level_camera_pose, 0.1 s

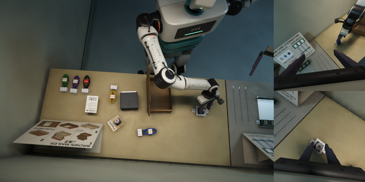R 455 1172 194, 16 92 -36, -91 -1 -42, 48. L 715 936 330, -24 64 -73, -83 26 50, 128. Base. Camera 1256, 1 96 26, 100 -1 0
R614793299516592464409499458048 L679734332476564427417526550128 B500500500

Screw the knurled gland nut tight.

R614793299513597479416499446048
